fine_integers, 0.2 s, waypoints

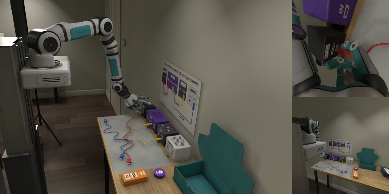R 618 247 45, 63 -7 -78, -57 64 -52, 91, tips 0 -124 124, 16 -7 147, -12 -17 93, -9 13 145, -112 -36 130. Base. Camera 178 -1149 745, 30 88 -37, 95 -30 5
61753,24691,4470,-10455,22889,-4564,9064,0,-12393,12360,1608,-693,14664,-1205,-1675,9338,-876,1266,14540,-11192,-3645,12968,0,0,0

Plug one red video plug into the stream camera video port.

62226,24692,4655,-10421,22863,-4581,7564,0,-12516,12329,288,-98,13965,-1195,-1667,9340,-110,213,13858,-11182,-3647,12977,7,0,-1
